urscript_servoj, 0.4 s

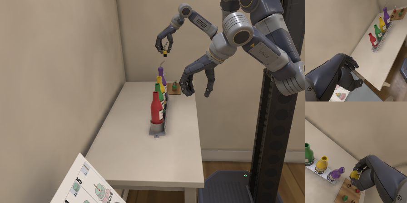R joints 68 19 -67 123 16 -92 8, 429 -230 309, 0 -1 -100, 100 3 0, 22, tips 15 29 124, 21 66 125, 3 66 126, -13 60 122, -27 63 110. L joints -62 -37 115 116 74 -102 -46, 288 393 334, 0 0 -100, -87 49 0, 37, tips 15 -20 124, 21 -73 126, 4 -73 126, -12 -73 122, -27 -75 109. Torso joints 781. Base. Camera 348 1149 675, 11 -89 -44, -99 -9 -7
servoj([1.1793, 0.3394, -1.1608, 2.1414, 0.2810, -1.6069, 0.1404]) # right
rq_move(197) # right
set_thumb([0.015, 0.029, 0.124]) # right
set_index([0.021, 0.066, 0.125]) # right
set_middle([0.003, 0.066, 0.126]) # right
set_ring([-0.013, 0.060, 0.122]) # right
set_little([-0.027, 0.063, 0.110]) # right
servoj([-1.0898, -0.6445, 1.9989, 2.0305, 1.2880, -1.7830, -0.8043]) # left
rq_move(156) # left
set_thumb([0.015, -0.020, 0.124]) # left
set_index([0.021, -0.073, 0.126]) # left
set_middle([0.004, -0.073, 0.126]) # left
set_ring([-0.012, -0.073, 0.122]) # left
set_little([-0.027, -0.075, 0.109]) # left
set_torso([0.781])
set_base([0.000, 0.000, 0.0000])

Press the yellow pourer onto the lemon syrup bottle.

servoj([0.7748, 0.4409, -1.1342, 2.1076, -0.0058, -1.7863, 0.7031]) # right
rq_move(237) # right
set_thumb([0.017, 0.051, 0.117]) # right
set_index([0.021, 0.052, 0.121]) # right
set_middle([0.004, 0.057, 0.122]) # right
set_little([-0.027, 0.062, 0.110]) # right
servoj([-1.0886, -0.6445, 1.9993, 2.0307, 1.2890, -1.7838, -0.8050]) # left
set_middle([0.004, -0.073, 0.125]) # left
set_base([0.000, 0.000, 0.0001])
